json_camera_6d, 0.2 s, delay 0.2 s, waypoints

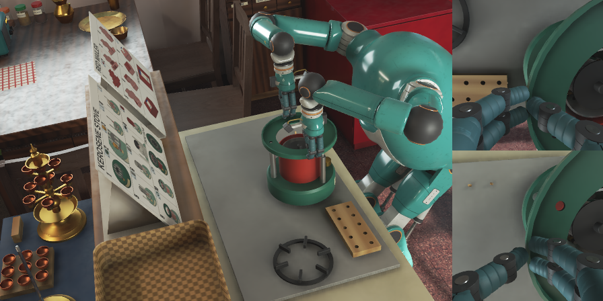R 195 -123 1834, 12 84 53, 22 50 -84, 0, tips 0 -8 145, 12 8 146, -12 9 147. L 248 5 1653, 10 75 66, -23 -63 74, 0, tips 0 8 145, 12 -6 146, -12 -6 146. Base. Camera 1245, -11 -79 -60
{"right": {"position": [0.195, -0.123, 1.834], "rotation": [0.969, -0.214, 0.124, 0.217, 0.498, -0.840], "gripper": 0.000, "thumb": [0.000, -0.008, 0.145], "index": [0.012, 0.008, 0.146], "middle": [-0.012, 0.009, 0.147]}, "left": {"position": [0.248, 0.005, 1.653], "rotation": [-0.968, 0.224, -0.112, -0.231, -0.628, 0.743], "gripper": 0.000, "thumb": [0.000, 0.008, 0.145], "index": [0.012, -0.006, 0.146], "middle": [-0.012, -0.006, 0.146]}, "base": [0.000, 0.000, 0.000]}

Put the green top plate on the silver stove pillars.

{"right": {"position": [0.197, -0.117, 1.841], "rotation": [0.969, -0.214, 0.124, 0.218, 0.498, -0.839], "gripper": 0.000, "thumb": [0.000, 0.004, 0.139], "index": [0.012, -0.002, 0.142], "middle": [-0.012, -0.003, 0.142]}, "left": {"position": [0.251, 0.010, 1.659], "rotation": [-0.968, 0.224, -0.112, -0.231, -0.628, 0.743], "gripper": 0.000, "thumb": [0.000, -0.005, 0.138], "index": [0.012, 0.003, 0.142], "middle": [-0.012, 0.003, 0.142]}, "base": [0.000, 0.000, 0.000]}
